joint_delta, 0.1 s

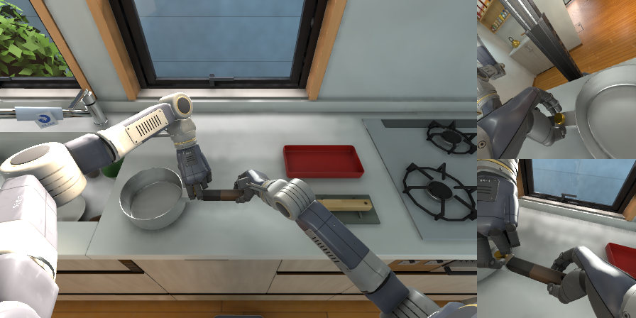R joints 48 26 -86 100 18 -54 55, 479 -1 63, 1 50 -87, 100 -1 1, 22, tips 15 29 124, 24 66 125, 6 66 125, -10 42 56, -22 42 51. L joints 20 73 -88 50 105 -103 -127, 480 132 89, 0 -1 -100, 93 37 0, 29, tips 14 -25 125, 24 -68 125, 6 -68 125, -10 -40 66, -21 -39 59. Torso joints 664. Base. Camera 111 0 671, 64 0 -77, 0 -100 0

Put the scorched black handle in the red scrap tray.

R501500500501500500500485t503529488i498486496m499485493r499499501l500500500 L423522464469439430291499t500501500i500500500m500500500r500500500l500500500 B500500500
